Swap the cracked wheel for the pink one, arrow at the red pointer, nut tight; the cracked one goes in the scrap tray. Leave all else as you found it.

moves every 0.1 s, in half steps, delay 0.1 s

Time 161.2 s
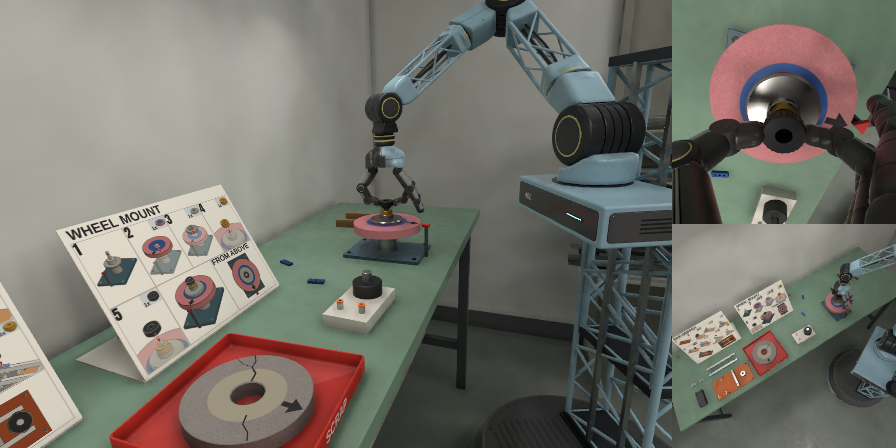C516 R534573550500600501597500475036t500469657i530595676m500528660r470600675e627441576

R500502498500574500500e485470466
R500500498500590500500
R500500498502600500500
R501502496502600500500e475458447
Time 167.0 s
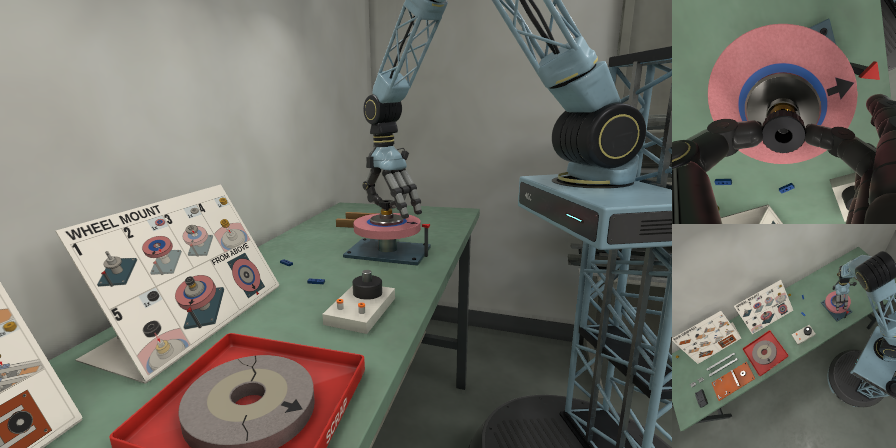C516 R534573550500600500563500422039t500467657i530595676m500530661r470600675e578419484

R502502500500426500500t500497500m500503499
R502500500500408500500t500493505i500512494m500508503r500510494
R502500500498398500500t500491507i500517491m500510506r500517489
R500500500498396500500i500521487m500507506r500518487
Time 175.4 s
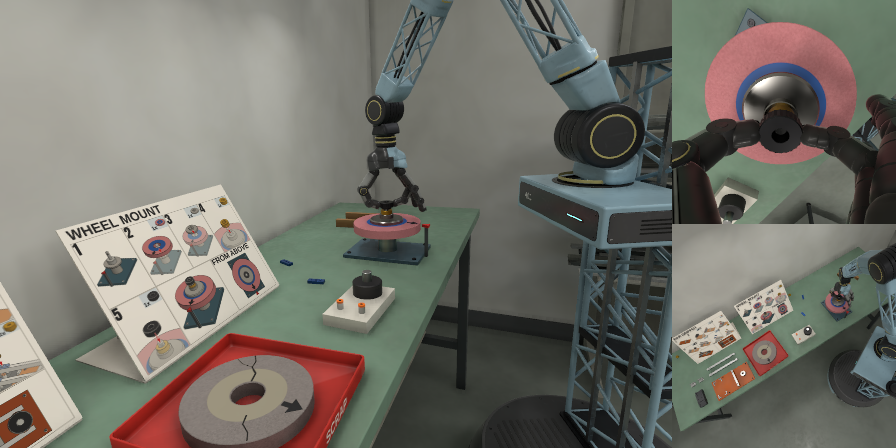C516 R535574550500600500600500501036t500466659i530594676m500525659r470597676e584416494

R495498497502604500500
R496498499500592500500
R496498499500572500500e465522445
R498496500502546500500
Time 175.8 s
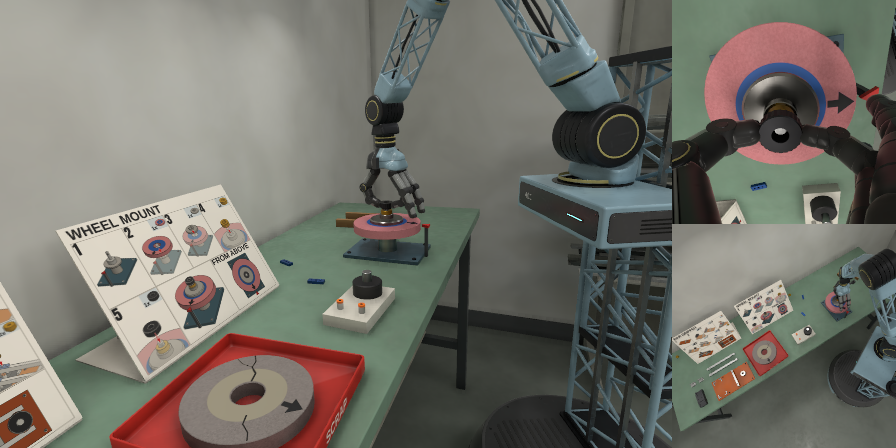C516 R535574550500600500576500435036t500466659i530594676m500525659r470597676e579418486

R498496500502520498500
hold
R498498502500498500500
hold
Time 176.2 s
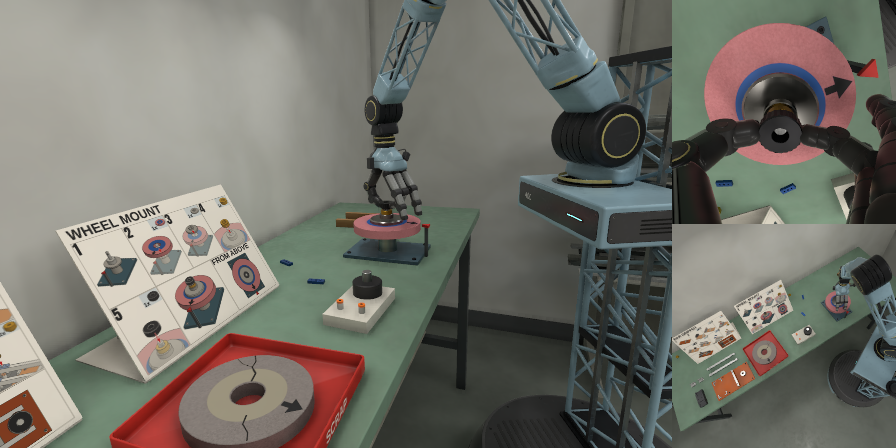C516 R534574549500600500560500420036t500466659i530594676m500525659r470597676e575421480

hold
R500500500500500500500
hold
hold
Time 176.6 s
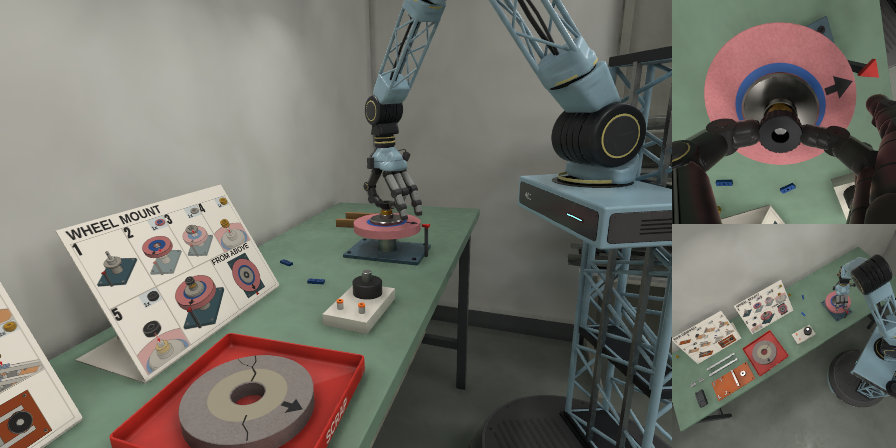C516 R534574549500600500560500420036t500466659i530594676m500525659r470597676e575421480

hold
hold
R500500500500500500500
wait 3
R500498500502498500500t500512495m500481491
R498496502502496500500t500503499m500495499e495504487
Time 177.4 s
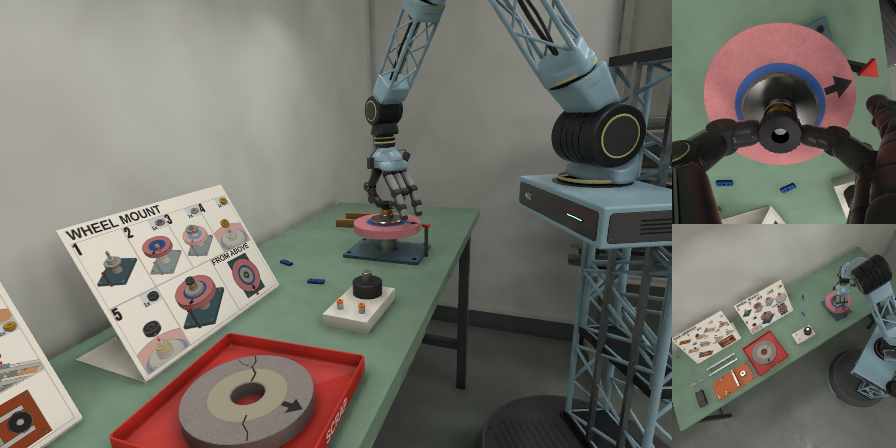C516 R535574549500600500560500420036t500466659i530594676m500525659r470597676e575421480

R498496502502494500500t500500501m500500501e492508482
R498498502500492500500t500500499e491506486
R500498502500476500500t500500501m500499500
R502500502500452500500t500500502m500499499
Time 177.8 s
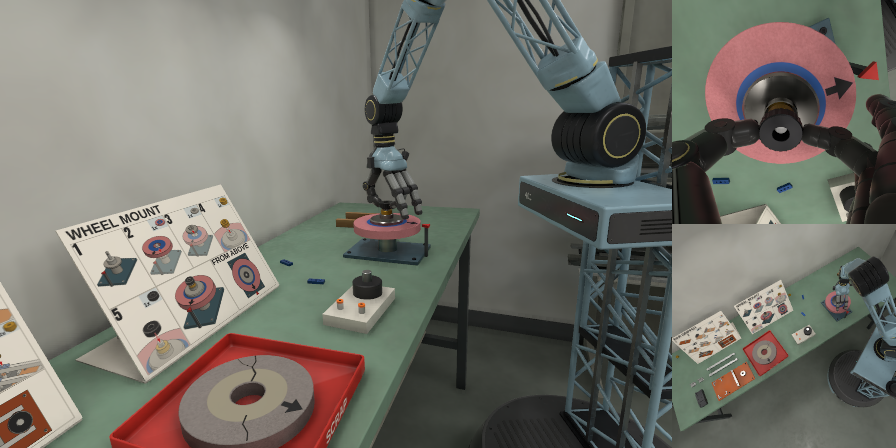C516 R534573549500600500564500423039t500464660i530594676m500527661r470597676e574422478

R502500502500426500500t500496508m500502499
R502500502500406500500t500491511i500513494m500509500r500511494
R500500502500398500500i500520489m500513506r500517490
R502500502498396500500t500493505i500517490m500512506r500520487
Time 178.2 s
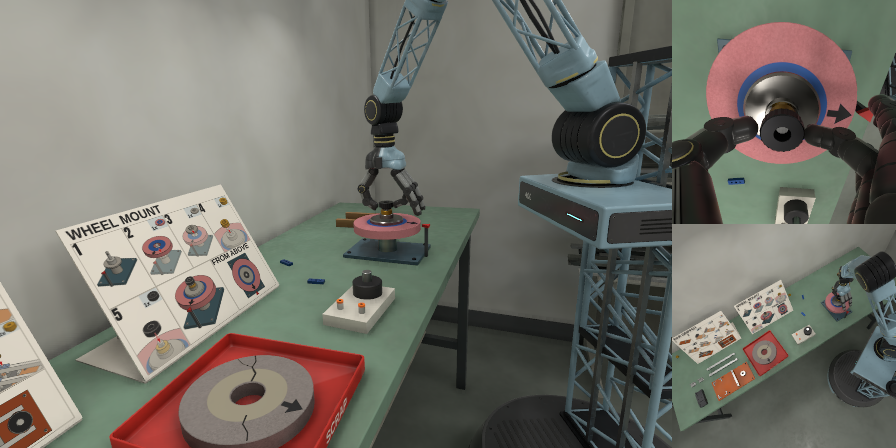C516 R534573550500600501595500469050t500459668i530601674m500532661r470602674e577419483

R502500502498396500500t500498500i500516489m500505504r500517487
R500500502498396500500t500501498i500513490m500500501r500512490
R500498500500398502500t500502496m500498500r500508494
R500498500498398502500t500503495i500506495
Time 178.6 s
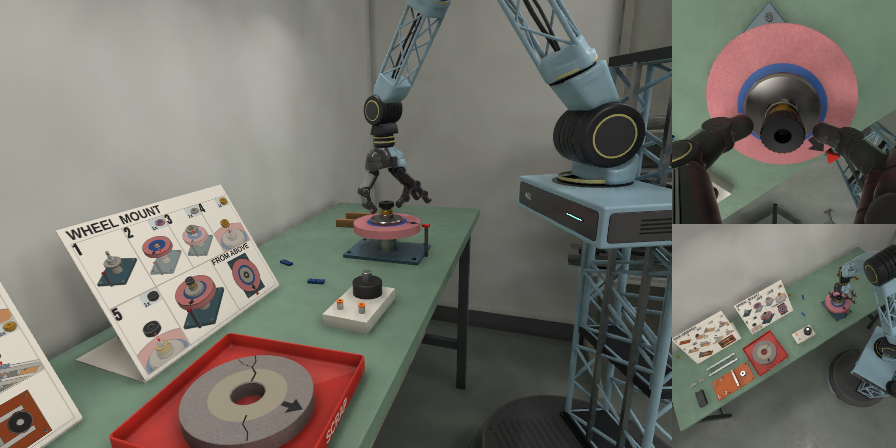C516 R534574550501600501591499541061t500455671i530620660m500540666r470621659e582417492

R500500502498398500500t500503494
R498500502498396500500t500503495
R498500500500396500500r500500499
R500498500500398500500
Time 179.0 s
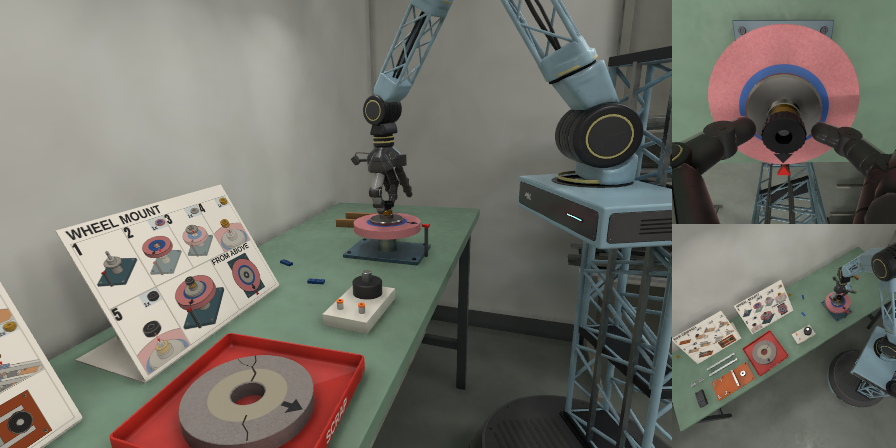C516 R534574550500600501539499592057t500459665i530625657m500539666r470624657e586415499

R500500500498398500500r500501499
R498500500498398500500
R500500500498396500500
R500498500498396500500
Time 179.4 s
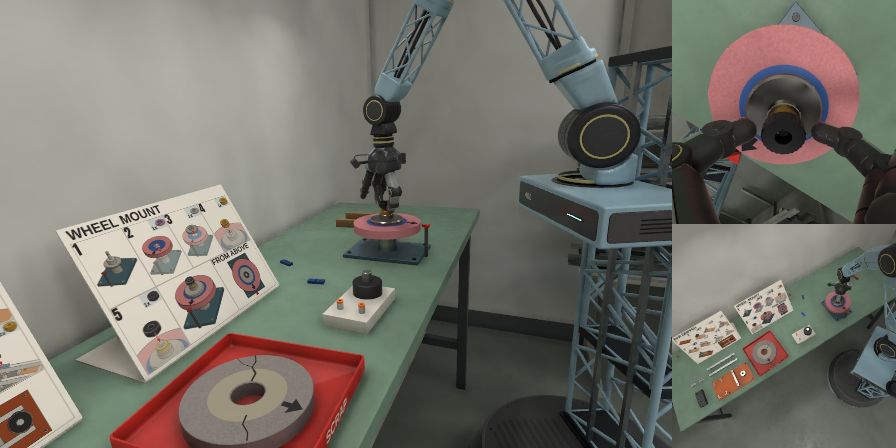C516 R534574550500600501467499595056t500459664i530625657m500539666r470625656e590414505

R498500500498398500500
R498500500498398502500
R500500498498398502500
R500500498498398500500
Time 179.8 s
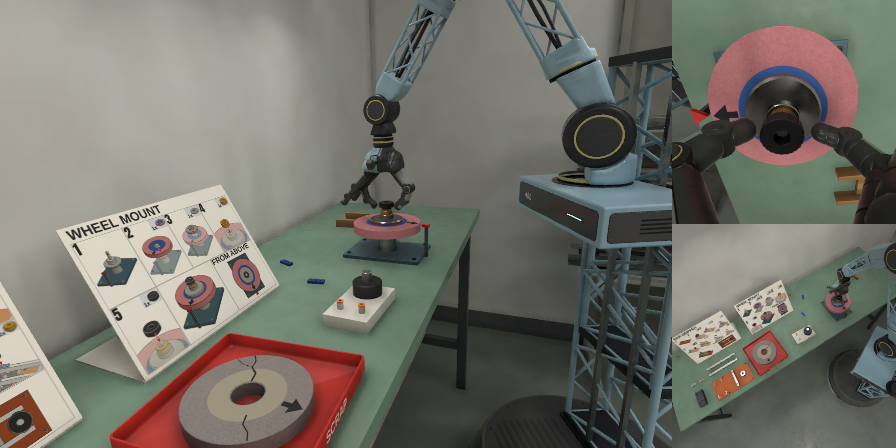C516 R534573550500600501412500547057t500459664i530625657m500539666r470625657e594413512

R500500498500396500500
R498500498500396500500
R502500498498398500500
R502500498498398500500e520504537
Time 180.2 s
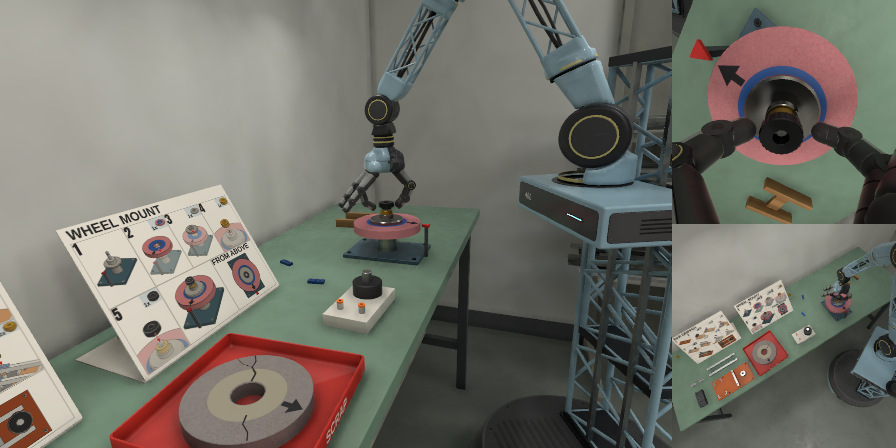C516 R534573550500600501403500475057t500459664i530625657m500539666r470625657e597413517

R500500500498398500500
R500500500498396500500
R500500500500396500500
R502500500500398500500
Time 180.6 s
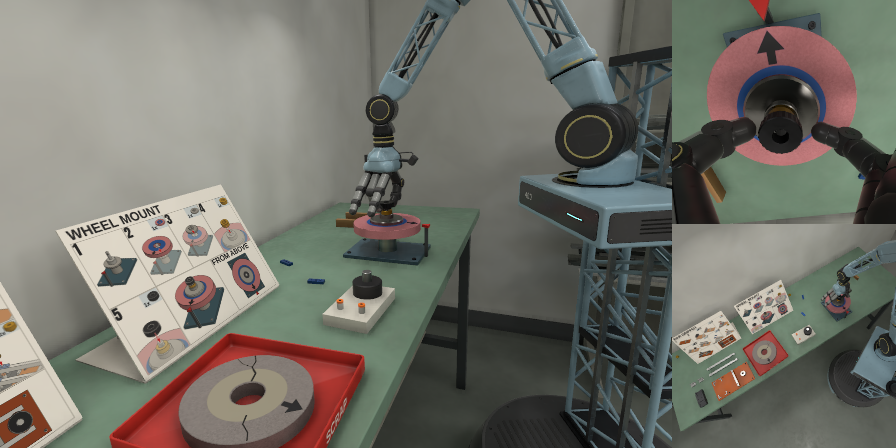C516 R534574550500600500445501416057t500459664i530625657m500539666r470625657e601414524

R504498499498398500500
R502500498498398500500
R502500500498396500500
R502500500500396500500
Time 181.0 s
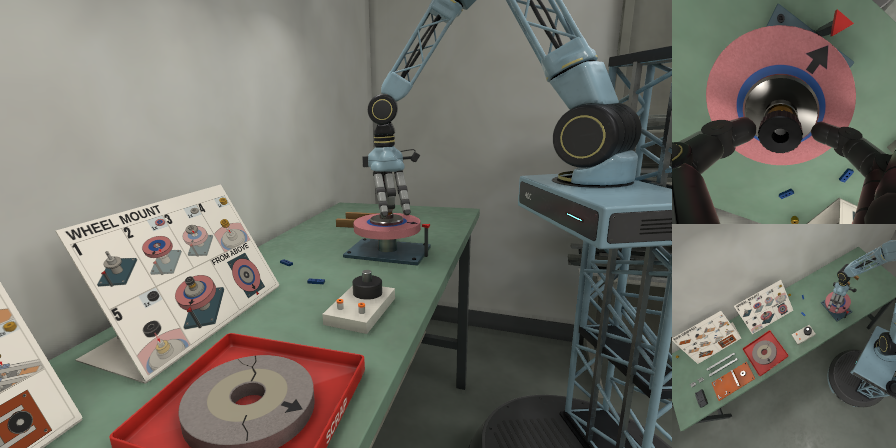C516 R534574549500600501516501401057t500459664i530625657m500539666r470625657e605415531

R502500502500398500500
R502500500498398500500
R500500502498398500500e527518551
R500500502498412500500e529520554
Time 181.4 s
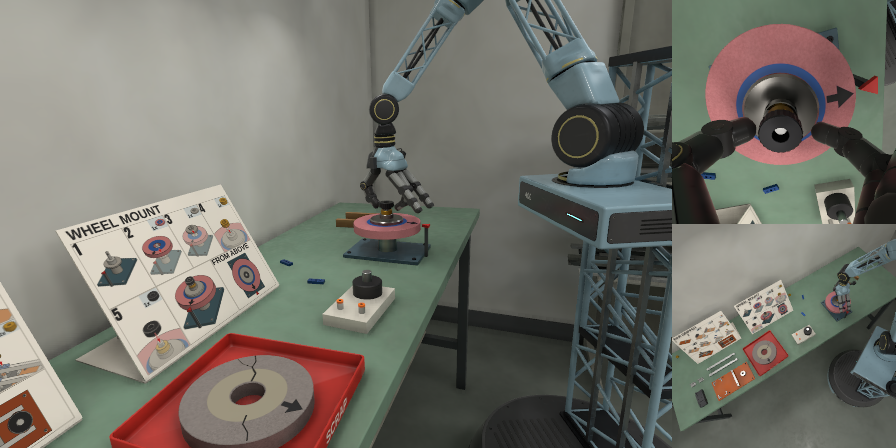C516 R535573550500600501578500438057t500459664i530625657m500539666r470625657e610417539

R502500500500432500500
R500500500500460500500
R500500498500484500500
hold
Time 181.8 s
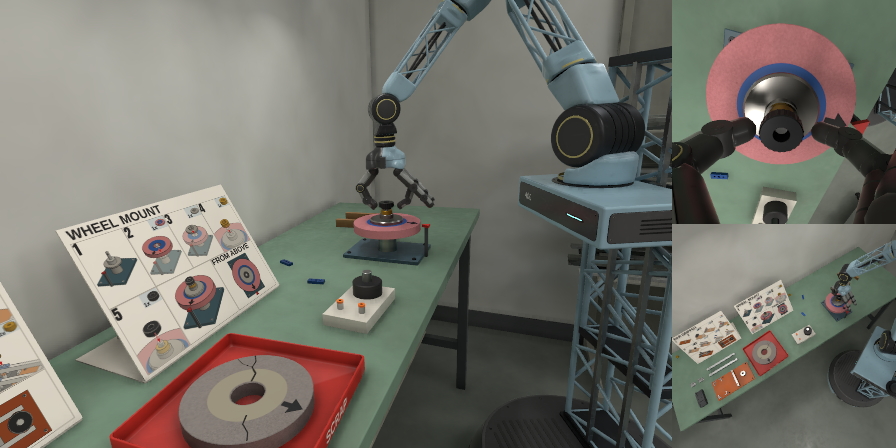C516 R535573550500600501597500476057t500459664i530625657m500539666r470625657e614420547

hold
R500500500t500501499m500498499
R500500500500504500500t500505494m500495494
Rt500508494m500492494
R500500500500504500500t500510495m500490495
